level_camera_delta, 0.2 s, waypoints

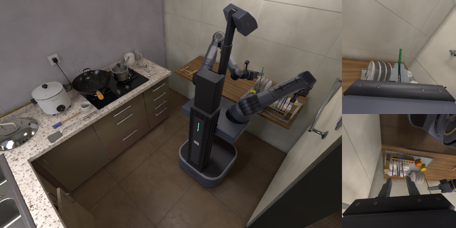R 709 734 849, 27 84 47, -87 0 49, 40. L 669 806 1189, 95 18 25, 30 -38 -87, 4. Base. Camera 1782, -2 72 70, 100 3 0

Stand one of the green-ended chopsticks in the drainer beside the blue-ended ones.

R500500500 L509498459512513493496 B500500500
